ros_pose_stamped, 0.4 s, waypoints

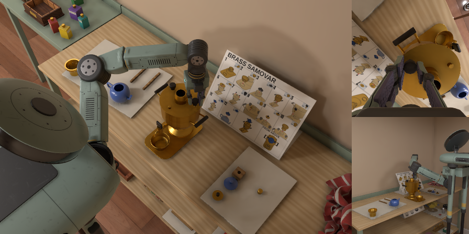R 693 -16 248, 0 0 -100, -80 60 0, 25. Base. Camera 30 -544 1311, 42 40 -81, 68 -73 -1
pose: {position: {x: 0.6929, y: -0.0159, z: 0.2481}, orientation: {x: -0.447, y: 0.894, z: -0.001, w: 0.000}}
gripper: {position: 0.0252}
base: {forward: 0.0000, left: 0.0000, turn_left: 0.000}

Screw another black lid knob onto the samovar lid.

pose: {position: {x: 0.6931, y: -0.0161, z: 0.2374}, orientation: {x: -0.447, y: 0.895, z: -0.001, w: 0.000}}
gripper: {position: 0.0000}
base: {forward: 0.0000, left: 0.0001, turn_left: 0.000}
